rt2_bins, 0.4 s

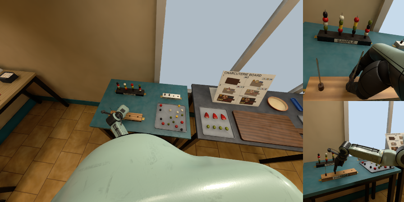R 613 77 76, 29 23 -93, 63 -78 0, 0, tips 20 43 148, 22 70 150, 8 54 76, -13 52 68. Base. Camera 97 -24 927, 53 -19 -83, -34 -94 0

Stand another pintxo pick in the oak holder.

0 128 128 120 128 128 128 255 128 128 128 128 128 128 128 128 128 128 128 128 128 128 128
